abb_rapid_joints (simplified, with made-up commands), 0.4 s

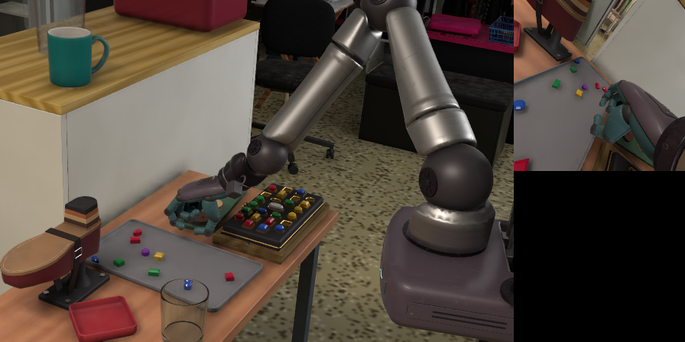R joints 57 51 41 118 16 -22 -53, 532 -134 826, 14 -1 -99, 99 -7 14, 9, tips 18 30 106, 17 64 108, 7 44 74, -10 41 66, -21 39 59. Torso joints 665. Camera 209 1179 1584, 14 -90 -41, -98 -18 8
MoveAbsJ [57.2,50.8,40.5,117.6,15.8,-21.5,-52.6], v10, fine, tool0;
g_MoveTo 8.8;
Set_thumb [17.5,30.2,106.4];
Set_index [17.5,64.5,108.2];
Set_middle [6.6,43.6,73.8];
Set_ring [-10.2,40.6,66.4];
Set_little [-21.2,39.0,59.5];
Set_torso [665.0];

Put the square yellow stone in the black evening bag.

MoveAbsJ [49.3,57.2,40.7,112.4,15.8,-26.3,-53.4], v200, fine, tool0;
g_MoveTo 9.3;
Set_thumb [17.6,29.3,106.8];
Set_index [17.4,63.9,108.1];
Set_middle [6.6,43.8,73.6];
Set_ring [-10.2,40.7,65.8];
Set_little [-21.3,39.3,59.1];
